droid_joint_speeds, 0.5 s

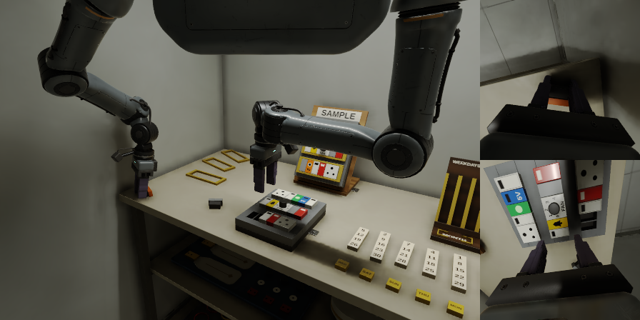R joints 1 8 -58 104 38 -99 -39, 286 4 108, 1 0 -100, -87 50 0, 55. L joints 28 49 -56 71 -67 -35 43, 377 431 17, -11 14 -98, 80 59 0, 36. Torso joints 595. Base. Camera -560 -12 500, 93 10 -35, 10 -99 -1

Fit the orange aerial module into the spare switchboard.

[0.09, 0.03, -0.07, 0.02, -0.08, -0.04, -0.04, 0.37, 0.01, 0.03, 0.02, 0.07, -0.06, -0.01, 0.06, 0.73, 0.000, 0.000, 0.000, 0.000]
